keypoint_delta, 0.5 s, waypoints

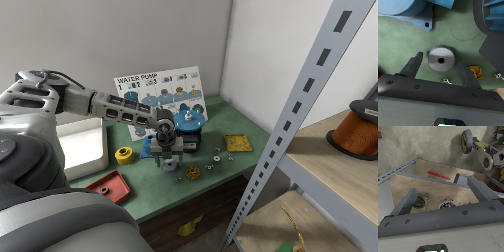R 338 472 -394, 0 100 0, -78 0 63, 110. L -78 490 371, 0 100 0, 100 0 7, 76. Base. Head 39 39. Camera 519, 0 63 78, 100 0 0

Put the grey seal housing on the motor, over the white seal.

R500500500 L500513500460499497540500503 B500500500
